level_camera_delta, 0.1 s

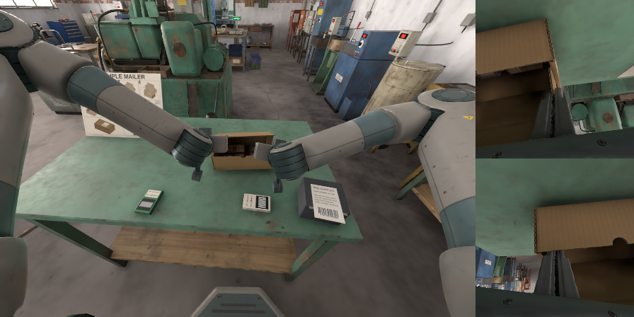R 116 394 464, 2 57 82, -98 -16 13, 2. L -90 363 485, 3 55 84, -100 1 4, 2. Base. Head 1 43. Camera 483, 0 69 73, 100 0 0

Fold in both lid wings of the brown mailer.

R502511497500504505501 L504500504501504507501 B500500500
